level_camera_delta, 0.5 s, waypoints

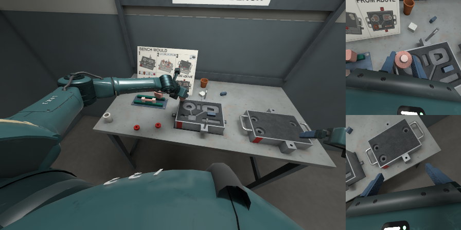R 502 360 204, 27 82 51, 89 -1 -46, 110. L 58 445 564, 42 71 57, 81 0 -59, 41. Base. Camera 583, 0 74 67, 100 0 0

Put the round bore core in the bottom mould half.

R500500500500500500500 L541525481500507500491
